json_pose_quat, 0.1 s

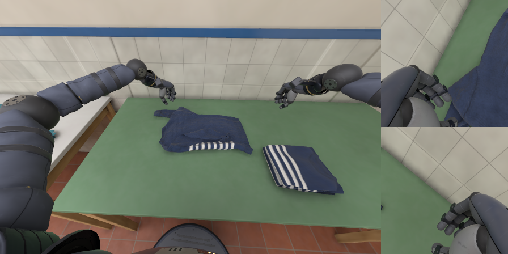R 654 -335 182, 14 1 -99, 98 14 14, 20, tips 15 29 124, 21 64 125, 4 64 125, -13 65 122, -28 67 109. L 673 189 141, 4 -3 -100, -81 58 -5, 24, tips 15 -27 124, 21 -66 125, 4 -66 125, -13 -67 122, -27 -69 109. Head 7 46. Camera 130 10 521, 69 8 -72, 12 -99 0
{"right": {"position": [0.654, -0.335, 0.182], "rotation": [0.047, 0.655, 0.753, 0.051], "gripper": 0.020, "thumb": [0.015, 0.029, 0.124], "index": [0.021, 0.064, 0.125], "middle": [0.004, 0.064, 0.125], "ring": [-0.013, 0.065, 0.122], "little": [-0.028, 0.067, 0.109]}, "left": {"position": [0.673, 0.189, 0.141], "rotation": [0.011, -0.458, 0.889, -0.025], "gripper": 0.024, "thumb": [0.015, -0.027, 0.124], "index": [0.021, -0.066, 0.125], "middle": [0.004, -0.066, 0.125], "ring": [-0.013, -0.067, 0.122], "little": [-0.027, -0.069, 0.109]}, "head": [0.122, 0.798]}

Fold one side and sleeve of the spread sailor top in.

{"right": {"position": [0.654, -0.336, 0.182]}, "left": {"position": [0.687, 0.227, 0.132], "rotation": [0.008, -0.387, 0.922, -0.016], "middle": [0.004, -0.067, 0.125]}}
